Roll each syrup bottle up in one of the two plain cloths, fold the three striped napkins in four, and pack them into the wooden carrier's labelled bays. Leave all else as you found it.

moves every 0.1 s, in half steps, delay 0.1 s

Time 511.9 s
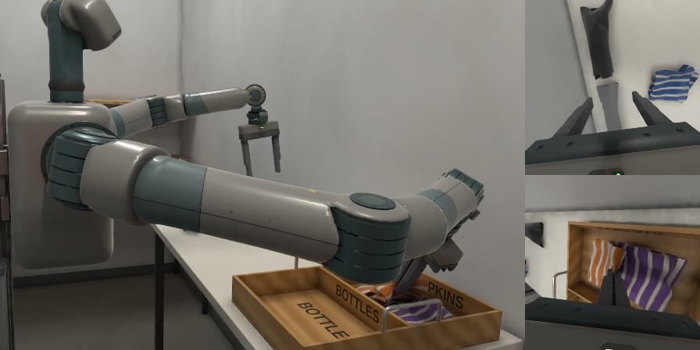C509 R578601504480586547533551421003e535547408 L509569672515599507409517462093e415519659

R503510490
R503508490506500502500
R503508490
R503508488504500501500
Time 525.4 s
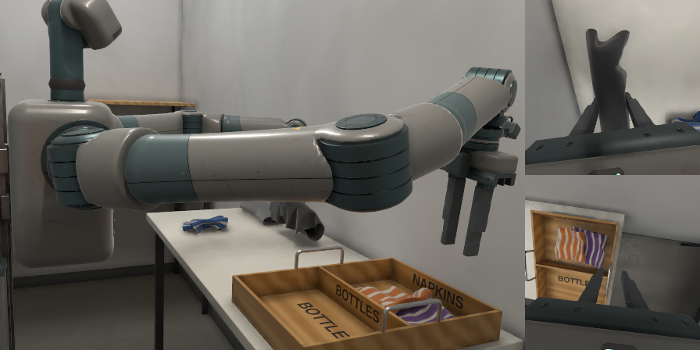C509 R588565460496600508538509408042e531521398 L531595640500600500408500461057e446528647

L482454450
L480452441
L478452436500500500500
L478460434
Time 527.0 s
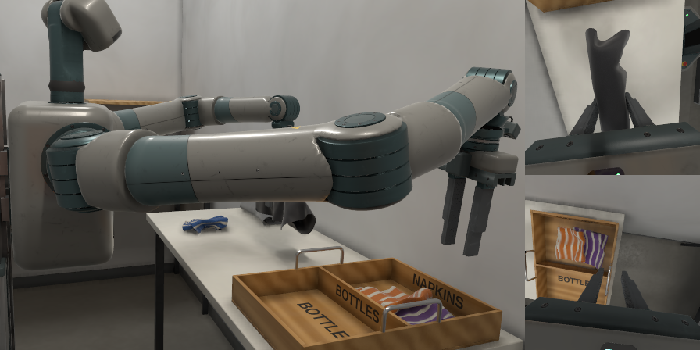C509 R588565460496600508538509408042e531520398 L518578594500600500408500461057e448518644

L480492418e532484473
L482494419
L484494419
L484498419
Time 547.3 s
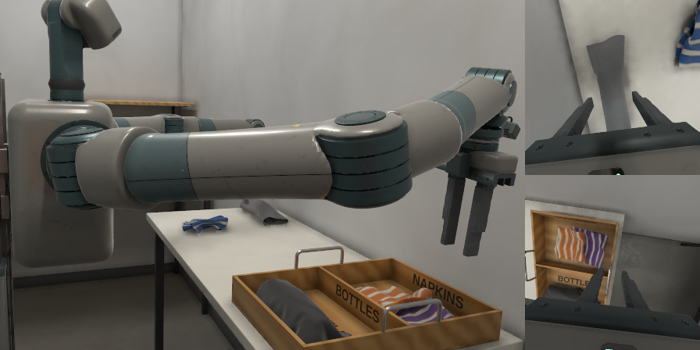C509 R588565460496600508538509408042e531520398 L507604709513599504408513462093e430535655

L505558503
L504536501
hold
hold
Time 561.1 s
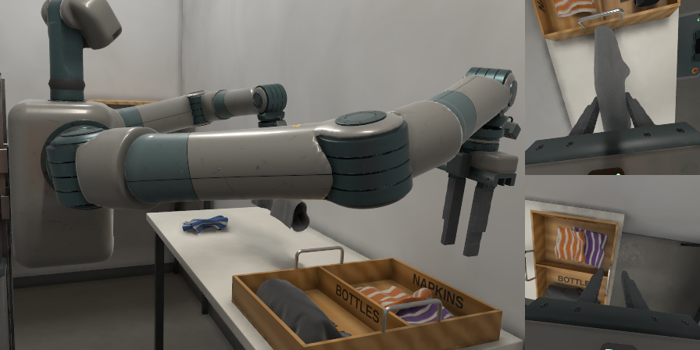C509 R588565460496600508538509408042e531520398 L517572573512599505408513462057e458514636

L516496415
L516496415
L517498413
L517498413
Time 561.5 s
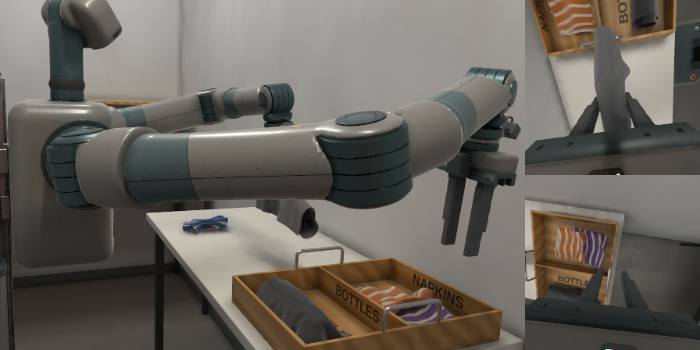C509 R588565460496600508538509408042e531520398 L520571560512599505408513462057e465512629

L519498414
L519496414
L518496416
L518496416e541488430
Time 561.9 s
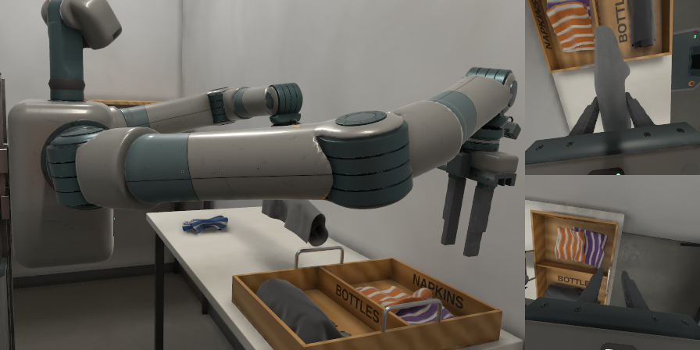C509 R588565460496600508538509408042e531520398 L524571543512599505408513462057e476511615

L520496416e540488428
L521498414e538490425
L520498416
L520498416
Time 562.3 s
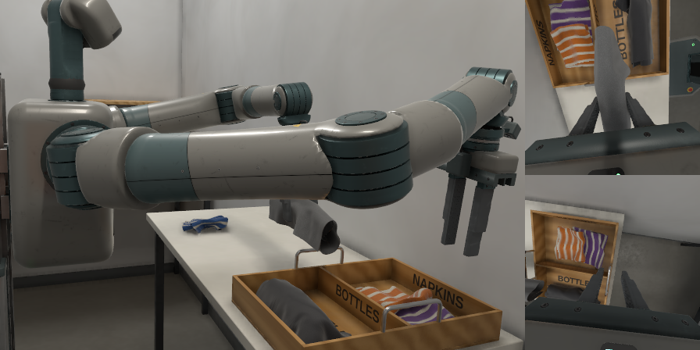C509 R588565460496600508538509408042e531520398 L528571529512599505408513462057e483510602

L522496417
L522496415
L523500411
L525504407
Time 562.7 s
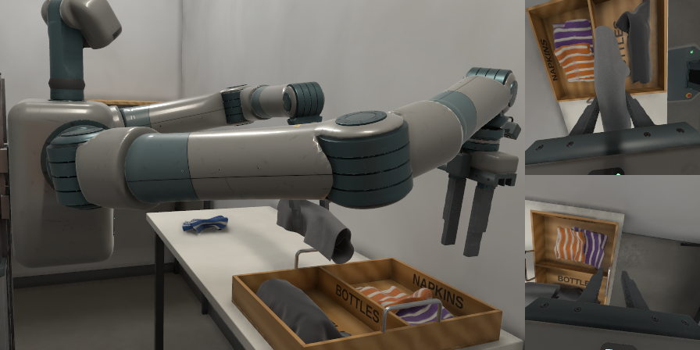C509 R588565459496600508538509408042e531520398 L533571514512599505408513462057e489510588

L526508408
L525510412e520506408
L521516427e514506425
L517522444
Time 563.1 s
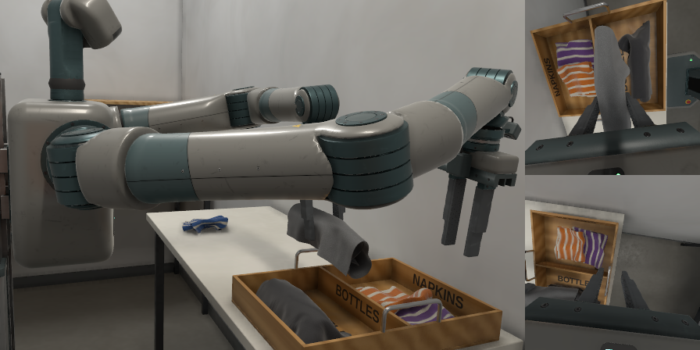C509 R588565459496600508538509408042e531520398 L538574499512599505408513462057e493511572

L512536462
L507548473
L503556482
L503552488
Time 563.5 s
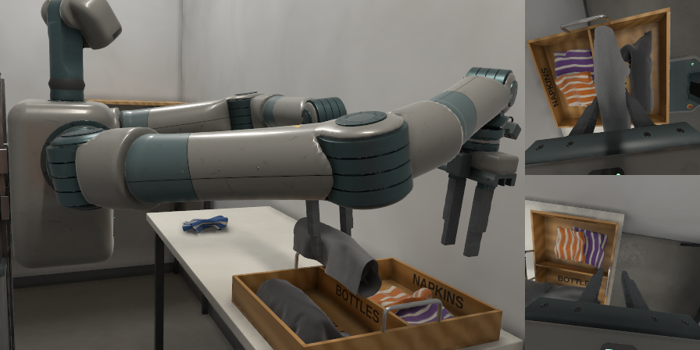C509 R588565459496600508538509408042e531520398 L540581493512599505408513462057e495516567

L500534494
hold
hold
L496498501
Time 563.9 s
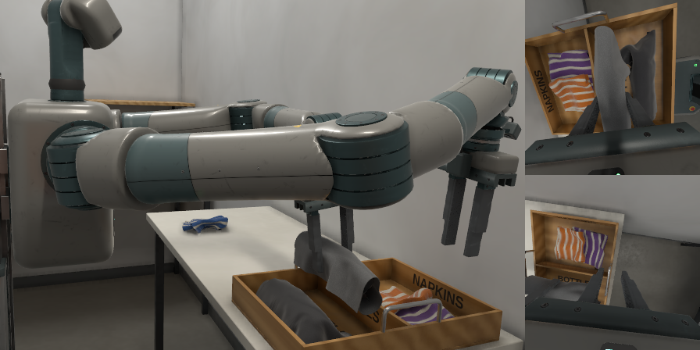C509 R588565459496600508538509408042e531520398 L540586492512599505408513462057e495519566

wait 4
L497496503
hold
hold
hold
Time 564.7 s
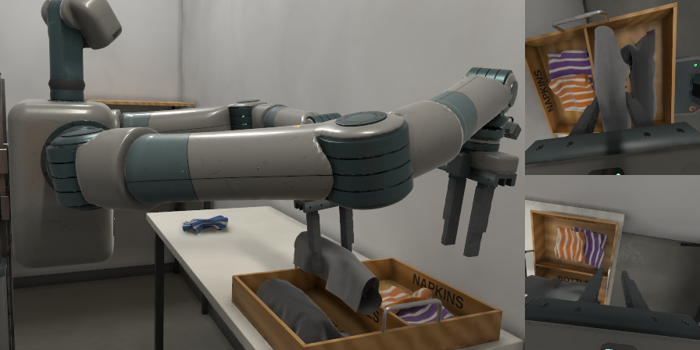C509 R588565459496600508538509408042e531520398 L540586493512599505408513462057e495519566

hold
L496502501
L498506501
L498510501
L498510501501500498500
L498512501
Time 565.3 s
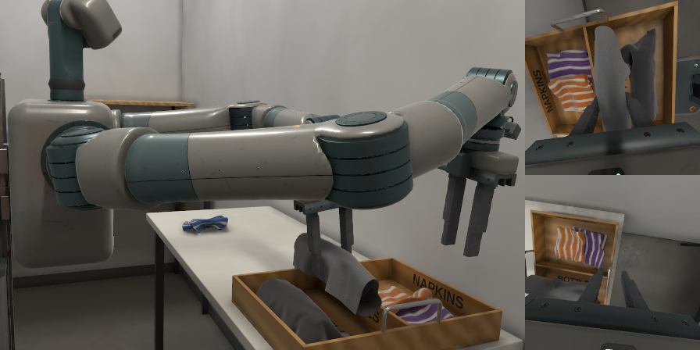C509 R588565459496600508538509408042e531520398 L540587493512599505408513462057e495519566

L498512501
L497512503
L498510501
L498510501
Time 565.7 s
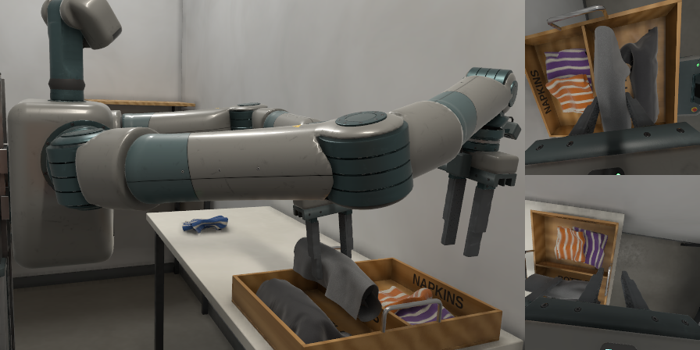C509 R588565459496600508538509408042e531520398 L540590493513599505409514462057e495521566

L498510501
L498512501
L498512501e501502498
L498512501e501502496
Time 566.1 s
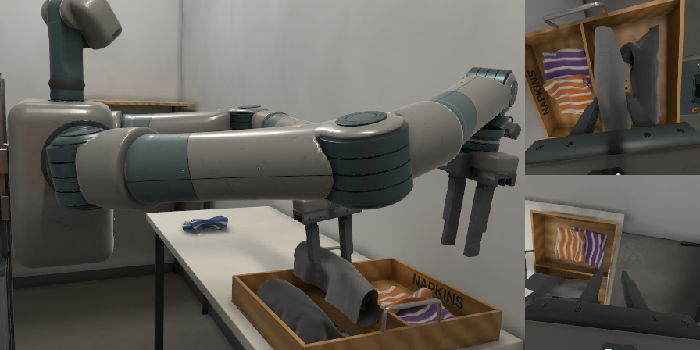C509 R588565459496600508538509408042e531520398 L540592493513599505409514462057e496523567

L498512501e501502498
L496512501
L496512501
L498512501
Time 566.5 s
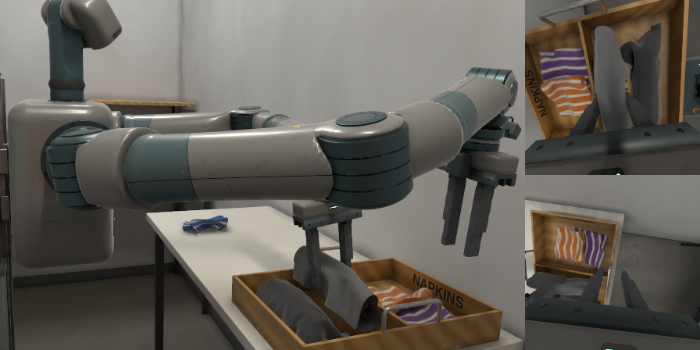C509 R588565459496600508538509408042e531520398 L540595493513599505409514462057e496523567

L498512501
L498512501
L498512501
L498510501
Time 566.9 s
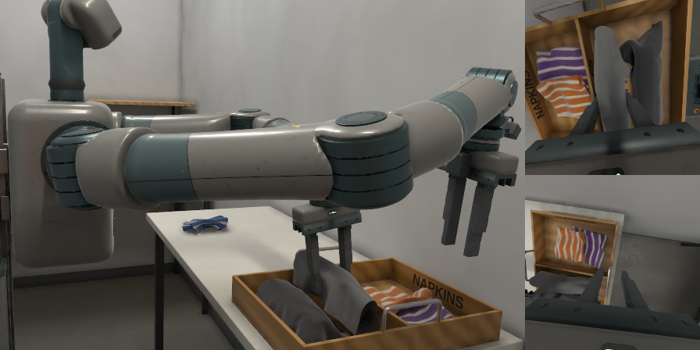C509 R588565459496600508538509408042e531520398 L540598493513599505409514462057e496525567

L498510501
L498510501
L498512501
L496512501
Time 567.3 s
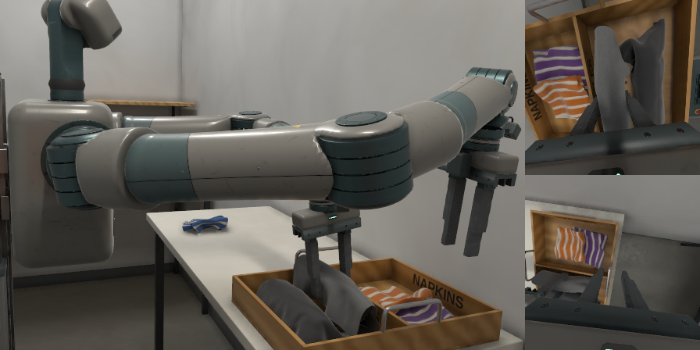C509 R588565459496600508538509408042e531520398 L540600493513599505409514462057e496526567

L496512501
L496512499
L498512501
L498512501
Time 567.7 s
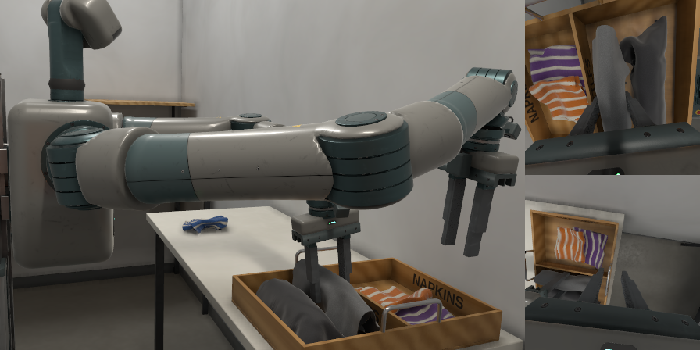C509 R588565459496600508538509408042e531520398 L540602493513599505409514462057e496528567

L498510501
L496510499
L494510498
L492512498
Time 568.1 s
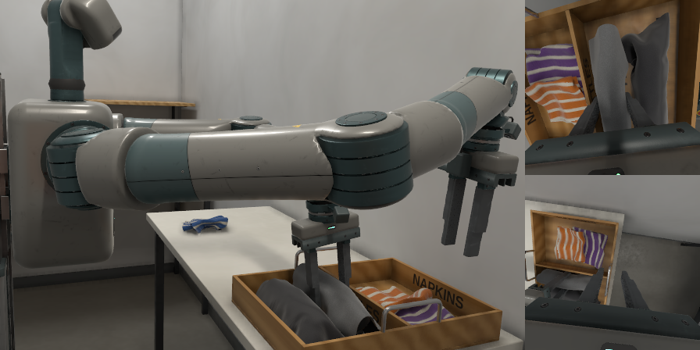C509 R588565459496600508538509408042e531520398 L540605493513599505409514462057e496530566

L492510500
L490510499
L492510500
L492510498
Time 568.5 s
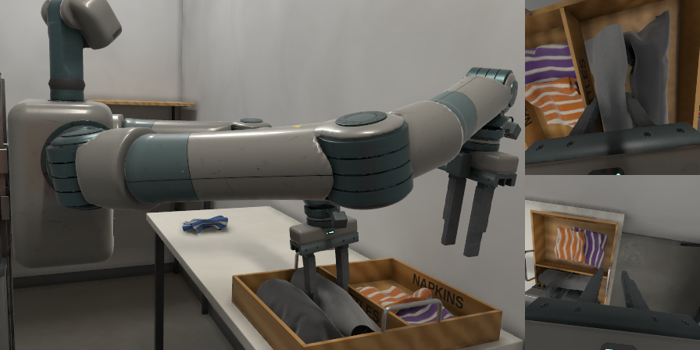C509 R588565459496600508538509408042e531520398 L539607493513599505408514462057e496531567

L494508498
L496506499
L498504501
L498502501
